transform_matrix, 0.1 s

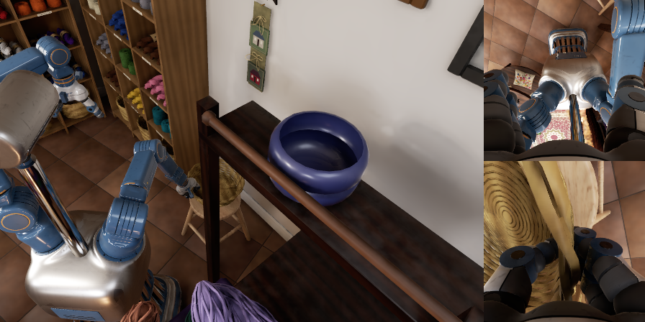R 540 -270 571, 23 -31 -92, -46 80 -38, 2, tips 0 -14 115, 15 11 120, -15 10 119. L 306 33 1286, 0 0 -100, 0 -100 0, 115, tips 0 72 116, 15 -71 117, -15 -71 117. Camera -549 -534 2047, 67 1 -74, 6 -100 5
right matrix: -0.857 -0.460 0.231 0.540 -0.513 0.801 -0.307 -0.270 -0.043 -0.382 -0.923 0.571; gripper: 0.002; thumb: 0.000 -0.014 0.115; index: 0.015 0.011 0.120; middle: -0.015 0.010 0.119
left matrix: 1.000 0.000 0.000 0.306 0.000 -1.000 -0.001 0.033 0.000 0.001 -1.000 1.286; gripper: 0.115; thumb: 0.000 0.072 0.116; index: 0.015 -0.071 0.117; middle: -0.015 -0.071 0.117

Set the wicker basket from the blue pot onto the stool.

right matrix: -0.857 -0.460 0.232 0.540 -0.513 0.800 -0.310 -0.269 -0.043 -0.385 -0.922 0.558; gripper: 0.000; thumb: 0.001 0.001 0.105; index: 0.013 -0.008 0.107; middle: -0.015 -0.005 0.110
left matrix: 1.000 0.000 0.000 0.306 0.000 -1.000 0.000 0.033 0.000 0.000 -1.000 1.285
